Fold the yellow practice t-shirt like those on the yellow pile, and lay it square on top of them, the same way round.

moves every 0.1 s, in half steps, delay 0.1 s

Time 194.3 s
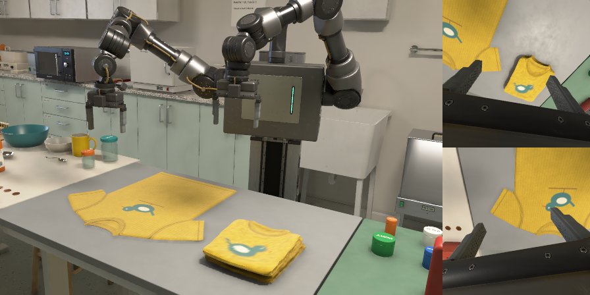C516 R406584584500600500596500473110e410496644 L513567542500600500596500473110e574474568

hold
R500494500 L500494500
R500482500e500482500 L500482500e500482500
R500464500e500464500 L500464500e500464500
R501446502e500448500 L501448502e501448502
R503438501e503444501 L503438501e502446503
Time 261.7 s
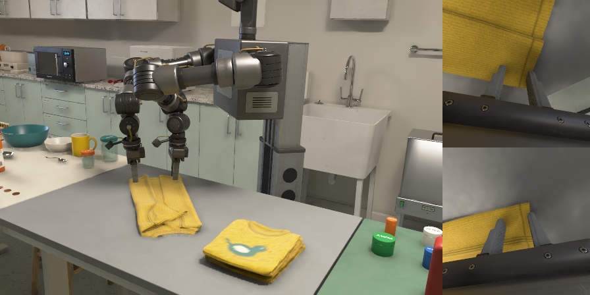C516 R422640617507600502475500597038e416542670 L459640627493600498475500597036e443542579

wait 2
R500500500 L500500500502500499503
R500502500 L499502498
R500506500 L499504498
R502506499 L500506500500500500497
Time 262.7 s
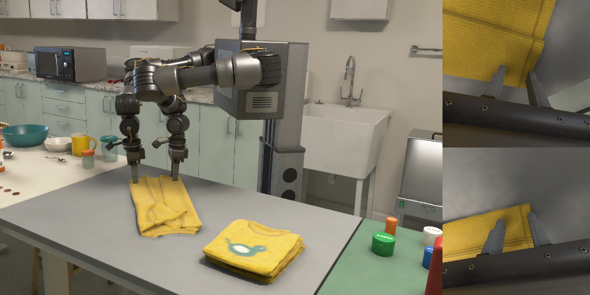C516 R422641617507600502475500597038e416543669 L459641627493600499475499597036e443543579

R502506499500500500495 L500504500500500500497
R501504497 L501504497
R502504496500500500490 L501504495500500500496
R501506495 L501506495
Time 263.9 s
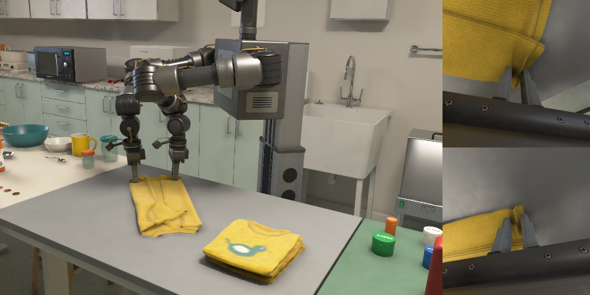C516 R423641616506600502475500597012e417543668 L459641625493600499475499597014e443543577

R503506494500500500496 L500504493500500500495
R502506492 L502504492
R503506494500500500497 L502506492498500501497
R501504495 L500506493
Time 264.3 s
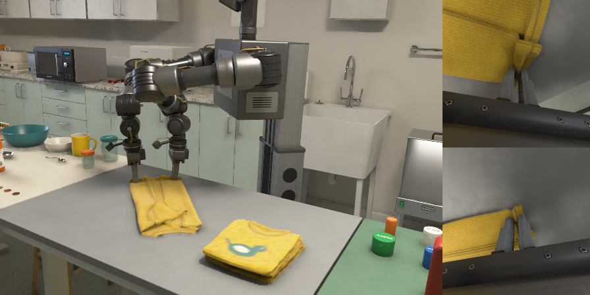C516 R423641615506600502475500597007e417543667 L459641624493600499475499597007e443543576

L500506493
R500506496
hold
L500504496
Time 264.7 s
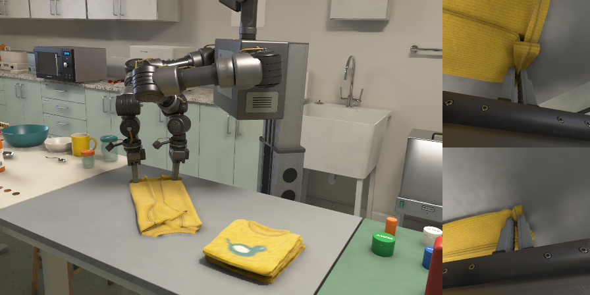C516 R423641614507600502475500597007e417543666 L460641624493600499475499597007e443543576

hold
R500504500
hold
L499506498
R499506498
L499504498
hold
hold
L499506498
hold
hold
R500504500
L499504498
R499506498
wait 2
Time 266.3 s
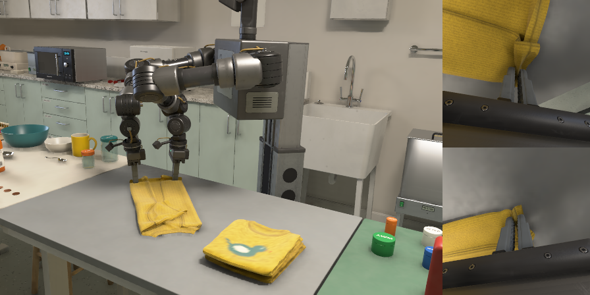C516 R423641614507600502475500597007e417543666 L460641624493600499475499597007e443543576

R500504500 L499506498
hold
hold
R500506500 L499504498
hold
hold
hold
hold
L499506498
hold
hold
L499504498
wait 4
R499504498 L499506498
hold
R500506500
R500506500 L499504498
hold
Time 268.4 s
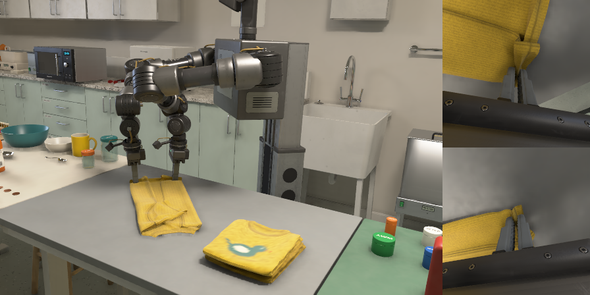C516 R423641614507600502475500597007e417543666 L460641624493600499475499597007e443543576

hold
hold
L499506498
hold
hold
L499504498
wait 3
L499506498
R500504500
hold
R500506500 L499504498
hold
hold
R499496498 L498496497
R499486498 L499486494499498498500
R500468496499500498500 L499470491496498498500
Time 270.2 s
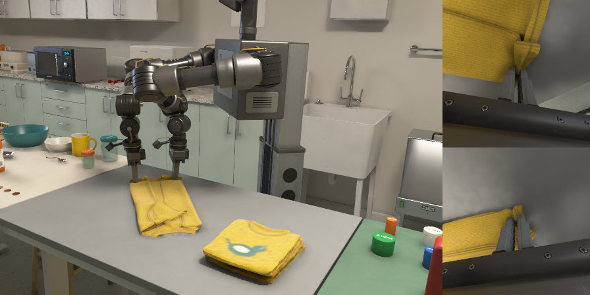C516 R423640614507600502475500597007e417543666 L459640623493600498475500597007e443542576

R500454493497500499500 L501456490
R502444487495500499500 L504446486495500499500
R504442484 L506442483495500499500
R506442478495500499500 L506442478495500499500e497432502
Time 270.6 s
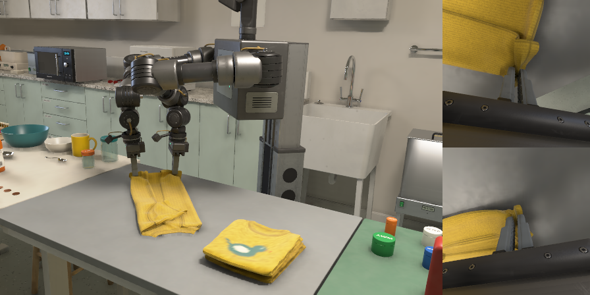C516 R423632612507600499475502597006e416539667 L460632621494600496474502597007e442536575

R507444473495500499500 L505444474495500499500e499422503
R510448469494500497500e503456489 L508448470494500497500e503424501
R510448466495500499500e502446480 L510448466494500497500
R509450464495500499500e507450480 L511450463495500499500
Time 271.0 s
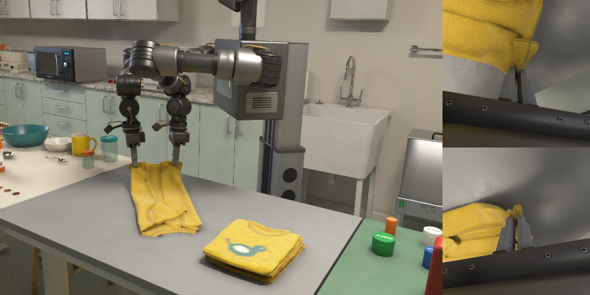C516 R425621607509600496475506597006e416532667 L461622616495600492474506596007e442523575

R511450459495500499500 L511452459495500499500
R510454457496500498500 L511454459495500499500
R512460458496500498500 L511460459494500497500e511446480
R511462456495500499490 L513462455495500499500e515436482
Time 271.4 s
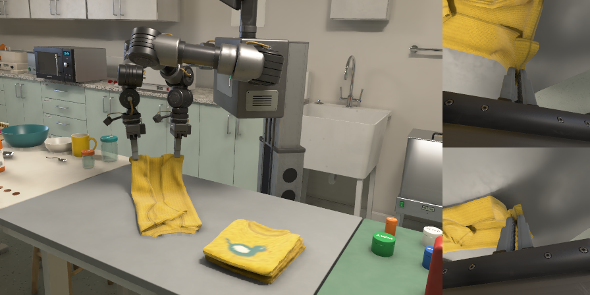C516 R427612600509599493475509596006e417524663 L463613609496599489475509596007e443513571

R514464452 L513464451495500499500e516440476
R513466451496500500500 L514466450495500499500e514454469
R513472451497500499500 L513472451
R511482459497500499500 L511482459
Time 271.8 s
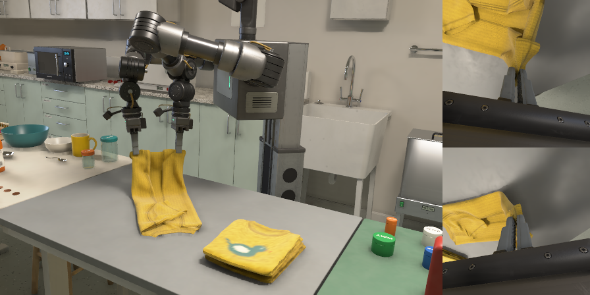C516 R429606591510599490475512596005e420520657 L466606600497599486475513596007e445503567

R508488470497500499500 L506486471497500499500
R503494485 L504494486
R501496495
L500500500
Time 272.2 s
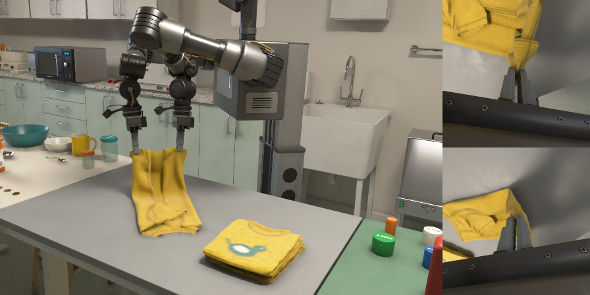C516 R430604585510599489475513596005e423519652 L467604595497599485475514596007e447500562

L500500500
hold
hold
R499500503
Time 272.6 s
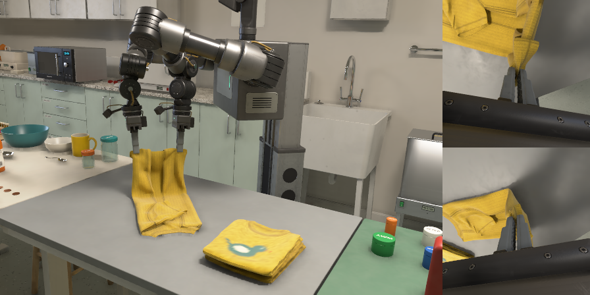C516 R430603585510599489475514596004e423519653 L467604595497599485475514596007e447500562

R498500504 L499500503 B500500502
R498500504 B500500505
R498500504 L498500504500502500500 B500500507
R499500505500502500500 L498500504 B500500509
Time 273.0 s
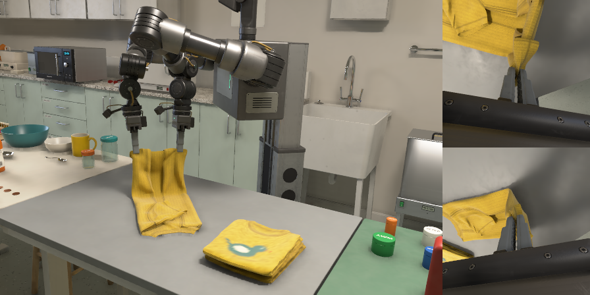C516 R431604585510599489474514596004e422519652 L467604595497599484474514595007e448500561

R496500509 L496500505500504500500 B500500510
R494500513500504500500 L495500508 B500500512
R490500515500504500500 L494500510500504500500 B500500513
R491500517500506500500 L494500513500504500500 B500500516
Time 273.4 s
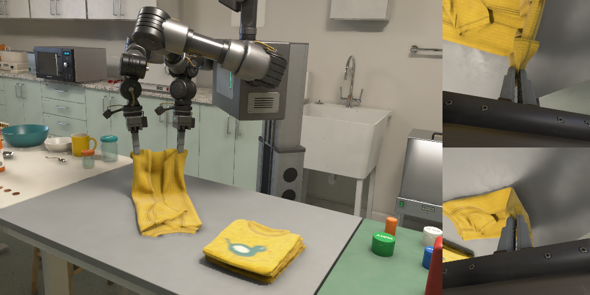C516 R431604584510599489473514595004e421519651 L468604594497599484473514595007e449500560

R491500519500506500500 L492498514500506500500 B500500517
R490500522500506500500 L490498515500506500500 B500500518
R486500527500506500500 L489500516500506500500 B500500519
R485500530500506500500 L488500519500508500500 B500500521
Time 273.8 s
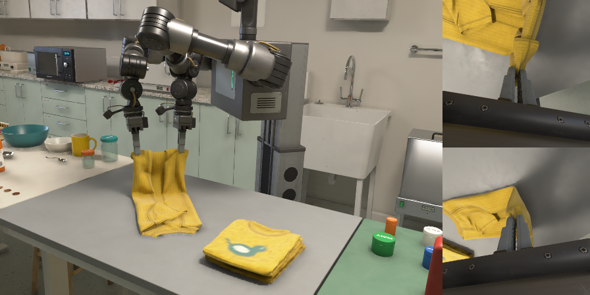C516 R432604582511599489472514595004e419519649 L468604593498599484472514595007e453500558

R483500531500508500500 L486500520500508500500 B500500522
R483498531500508500500 L484500521500508500500 B500500523
R483498533500510500500 L485500523500508500500 B500500524
R481500534500510500500 L484500524500510500500 B500500525
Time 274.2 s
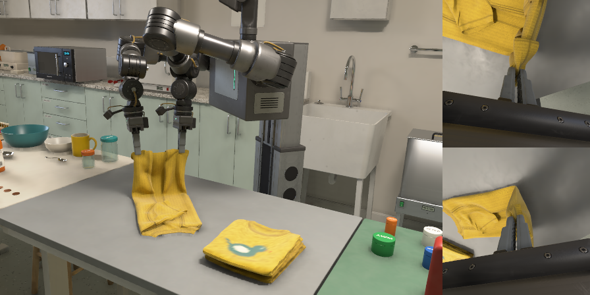C516 R433603582511599489471514595004e415520647 L468604592498599484471514594006e458500555

R480502537502510499500 L485500525501510502500 B500500525
R479500540502510499500e480494537 L483500526501510502500 B500500525
R479500540500510500500 L483500526500512500500 B500500526
R478498541500510500500 L481500527500512500500 B500500527
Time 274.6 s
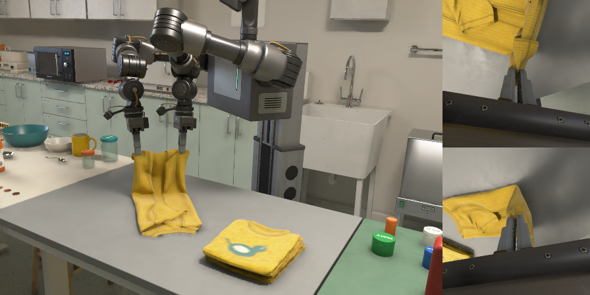C516 R433604581511599489471513595004e411520645 L469604592497599484470514594006e463501554

R478500541500510500500 L481500527500510500500 B500500526
R478500541500512500500 L481500527500510500500 B500500525
R478500541500512500500 L481500527500512500500e495494526 B500500525
R478500541500512500500 L481500527500512500500 B500500526
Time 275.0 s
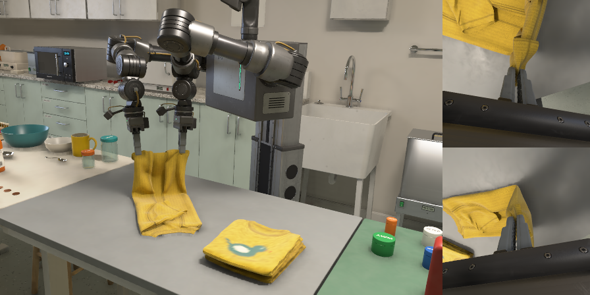C516 R433604581511599489471514595004e406519644 L469604592498599484470514594006e468501553

R478500541500510500500 L483498526500510500500 B500500525
R478500538500510500500 L482498525500510500500 B500500524
R478500538502510499500 L482500525501510502500 B500500523
R478500538502510499500 L482500525501510502500 B500500522
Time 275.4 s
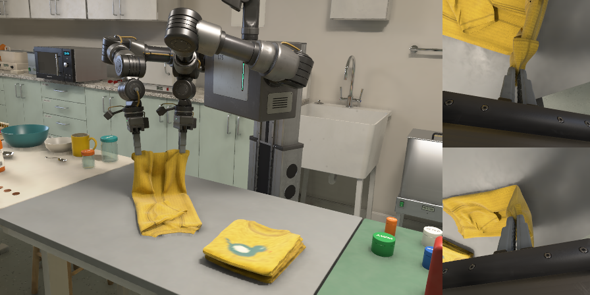C516 R433604581511599489470514595004e402520642 L469604592498599484470515594006e473500553

R478500538500510500500 L483500526500510500500 B500500521
R482500536500510500500 L484498524500510500500 B500500519
R481498534500510500500 L485500523500510500500 B500500518
R483500533500508500500 L487500521500508500500 B500500516
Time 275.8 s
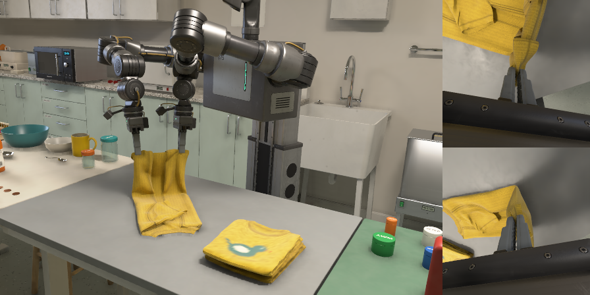C516 R433604582511599489471514595004e398520641 L469604592498599484471514595006e477501554

R485500530500508500500 L486500520500508500500 B500500515
R486500527500508500500 L487500517500508500500 B500500513
R486498524500506500500 L489500516500508500500 B500500512
R487500521500506500500 L492500514500506500500 B500500510
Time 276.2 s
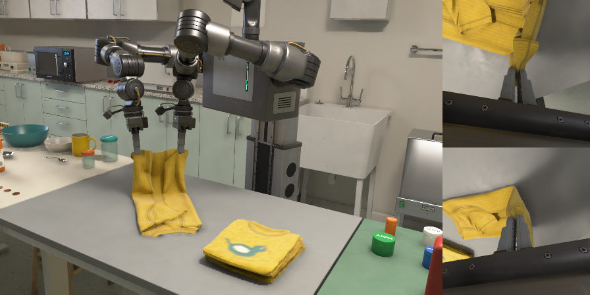C516 R432604583511599489473514595004e395521641 L468604593498599484472514595006e480501554

R491500519 L492498514501504502500 B500500508
R491500517500504500500 L493498511501504502500 B500500506
R494500513500504500500 L494500510500504500500 B500500504
R494500510 L495500508
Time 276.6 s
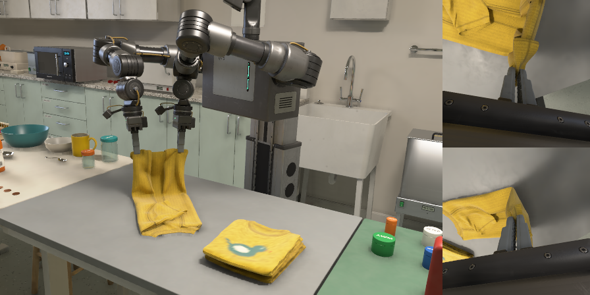C516 R431604584511599489473514595004e393521642 L467604594497599485473514595006e481501555

R496500509 L497500506500502500500
R495498508500502500500 L496500505500502500500
R497498506 L498500504
hold
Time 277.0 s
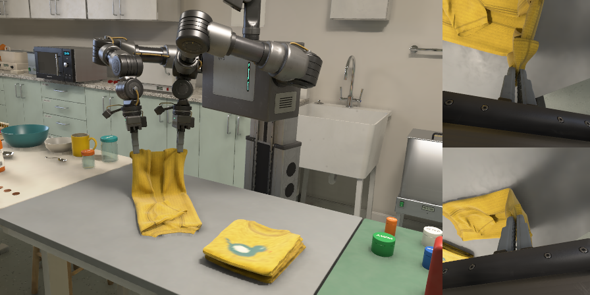C516 R430604585511599488474514596004e393521643 L467604595497599484474514596006e481501556

hold
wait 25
L500500500500500500490
hold
hold
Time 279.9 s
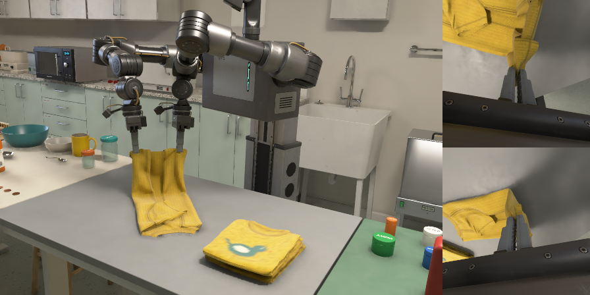C516 R430603586511599488475514596004e392521644 L467604595497599484474514596006e481501557

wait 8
R504494491 L502494492
R507490480e511476480 L505490481
R511484463503500501500e521464460 L510482466503500501500
R514480452e525464453 L515480454505500501500
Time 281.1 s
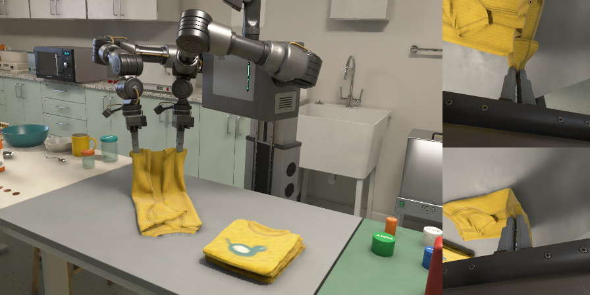C516 R431603584511599488475514596004e393520643 L467603594497599484474515596005e481501555

R516478444504500502500 L518478443505500501500
R516480440504500502500 L517480439505500501500
R516486440505500501500e541474436 L516484440
R517490439e543470440 L517490441503502501500
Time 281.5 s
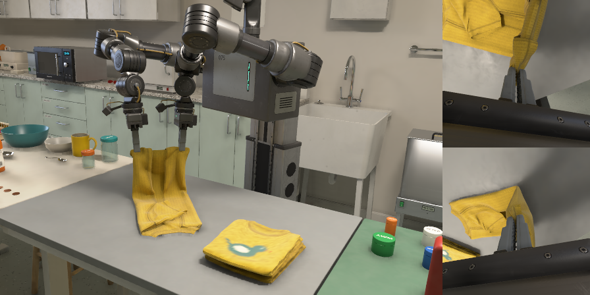C516 R433599575510599491475511596004e399514633 L470599584496599488474511596005e487497544

R516494440504500502500e549476437 L517496441504502500500
R516498440504500502500e546490440 L517498439505500501500
R516504440505500501500 L517504439506500503500
R516508440505500501500 L516508440506500503500
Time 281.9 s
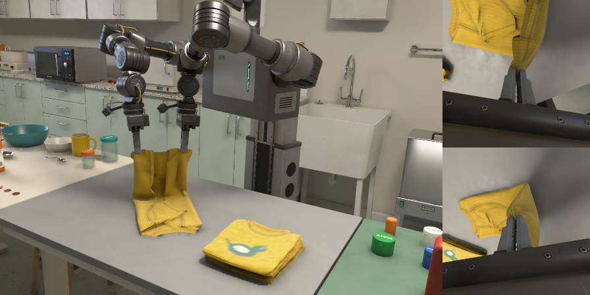C516 R437598562509599495475508596004e409510618 L473598571495599491475508596005e497497528

R516514440506500503500 L517514441507500500500
R516516440506500503500 L516516440507500500500
R516520444506502503500 L515520443506500503500
R515522447505500501500 L514522445506500503500
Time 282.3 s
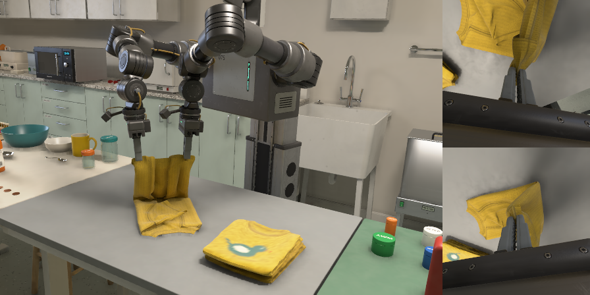C516 R439600552508600498474503597004e418512609 L476600562495600495475504597005e503499519

R512520458504500502500 L512520458
R509516467 L508516470503500501500
R504508484 L503508485
hold
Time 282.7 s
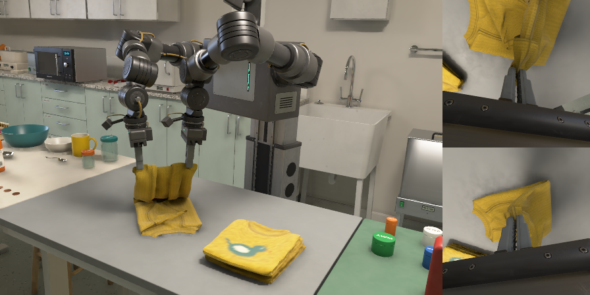C516 R442604543507600502475500597004e429516600 L478604552493600498475500597005e512504510

hold
hold
hold
R500500500
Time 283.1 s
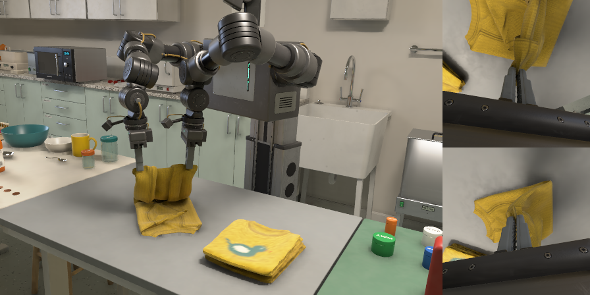C516 R442604543507600501475501597004e429516600 L478604552493600498475501597005e512504510

R498500501502500499500 B500500501
L499500503 B500500503
R498500504 L498500504 B500500505
R496500505500502500500 L495500503502502499500 B500500507
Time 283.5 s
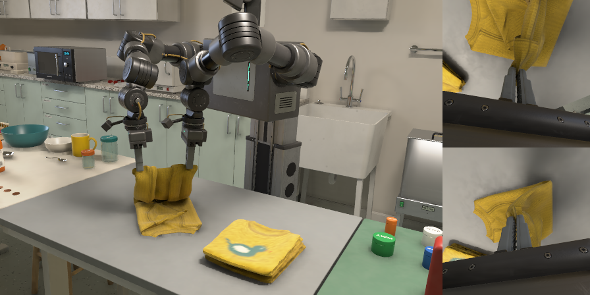C516 R442604542507600502474500597004e429516599 L478604552493600498475501597005e512504510

R494500506 L495498503 B500500509
R492500510500504500500 L491498505 B500500511
R488500512 L491500508501504502500 B500500513
R486500515500504500500 L487500510 B500500515
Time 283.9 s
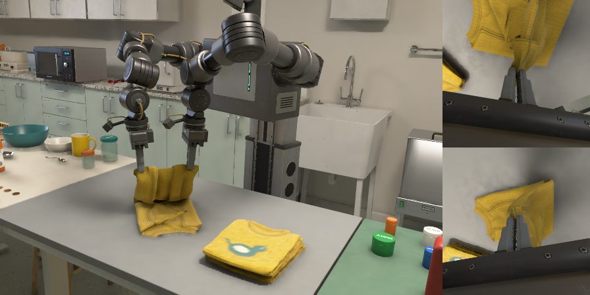C516 R443604541507600502473500596004e428516598 L479604551494600498473500596005e514504510

R482500517500504500500 L486500511500506500500e487492513 B500500517
R482500520501506502500 L482500513500506500500e481494518 B500500518
R476498523501506502500 L479500512500506500500 B500500519
R473498525500508500500 L477500516500508500500 B500500521
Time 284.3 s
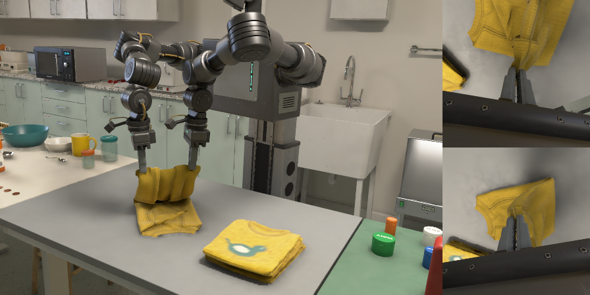C516 R445604540507600502472500596004e426516596 L481604550494600498472500596005e518503511

R471498526500508500500 L474498515500508500500 B500500522
R471500526502508499500 L473500518500508500500 B500500523
R469500530502508499500 L472500519500508500500 B500500524
R467500531500510500500 L472500519501510502500 B500500525
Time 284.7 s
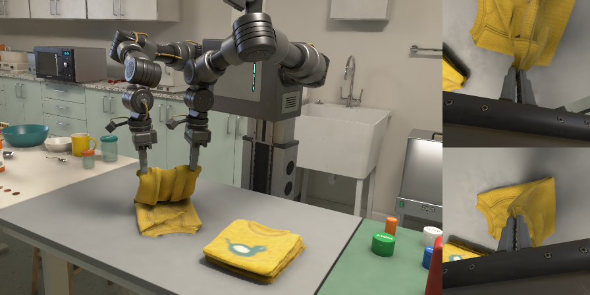C516 R446604539506600502471500596004e423515593 L482604550494600498471500596005e522504513

R465500535500510500500 L470498520501510502500 B500500525
R465500535500510500500 L468498521501510502500 B500500526
R463500536500510500500e458492534 L465500523500510500500 B500500526
R462500534500510500500 L466500520500510500500 B500500526
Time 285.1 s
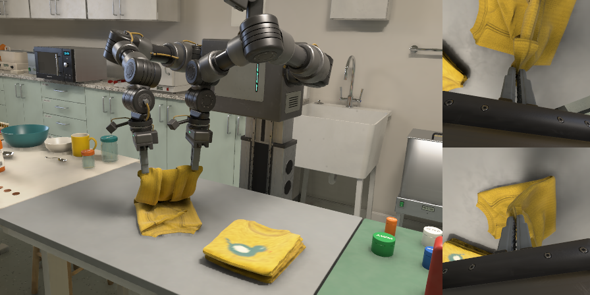C516 R446604538507600502470500595004e419515590 L483604549493600498470500595005e526504515

R460498535500512500500 L464500521500512500500 B500500525
R461500537502512499500 L466498520500512500500 B500500525
R463500536500510500500 L467500522500512500500 B500500525
R463500536500510500500 L467500522500510500500 B500500524
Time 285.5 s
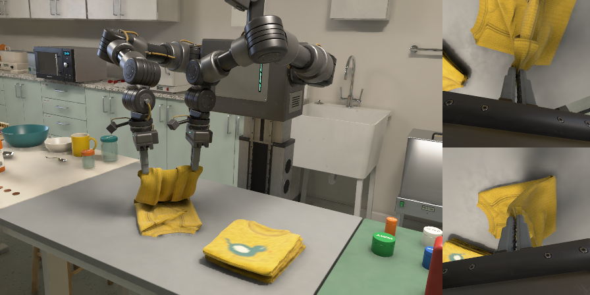C516 R447604538507600502470500596004e415515588 L483604549493600498470500596005e529505519

R464500533500510500500 L467500522501510502500 B500500523
R462498534501510502500 L467498522501510502500 B500500522
R464500533503510501500 L468498521500510500500 B500500522
R467498531500510500500 L470500520500510500500 B500500520
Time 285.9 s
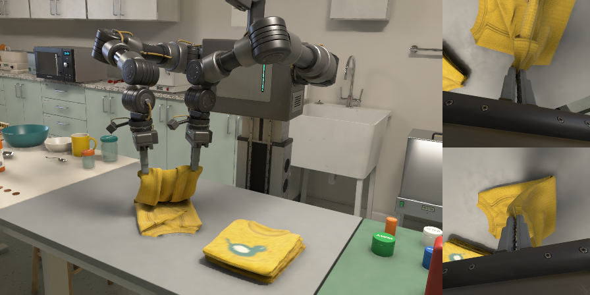C516 R446604538507600502470500595004e411515585 L482604549493600498470500596005e532505522

R469500530500510500500 L471500517500508500500 B500500518
R469500530500508500500 L473500518500508500500 B500500516
R471500526500508500500 L475500517500508500500 B500500515
R475500524500506500500 L479500515500508500500 B500500513
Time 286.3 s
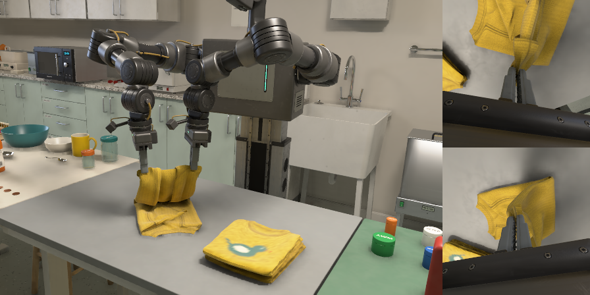C516 R446604539506600502471500596004e408515584 L482604550494600498471500596005e533506525

R477500520500506500500 L479500512501506502500e483496515 B500500511
R479500519500506500500 L482500513500506500500 B500500509
R482498517500506500500 L484498509 B500500507
R486498515 L486498508500504500500 B500500505
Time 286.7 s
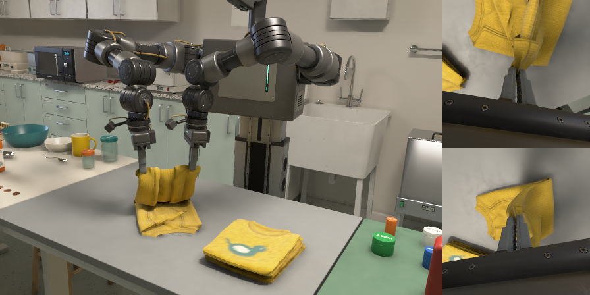C516 R444604540507600502472500596004e405515584 L481604551493600498472500596005e534505528

R488498512500502500500 L488498507 B500500503
R491500508502502499500 L492500507501504502500
R492500507 L494500506
R494500506500502500500 L495500503500502500500
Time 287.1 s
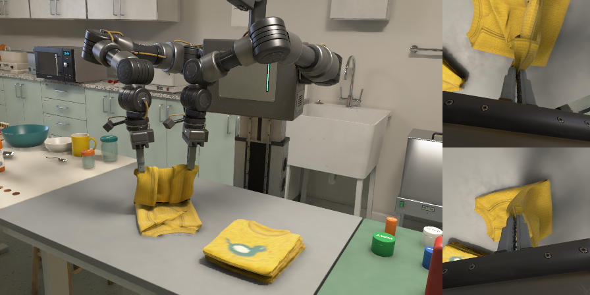C516 R443604541507600502473500596004e403515585 L479604551493600498473500596005e533505530

L497500502
R499500503
hold
hold
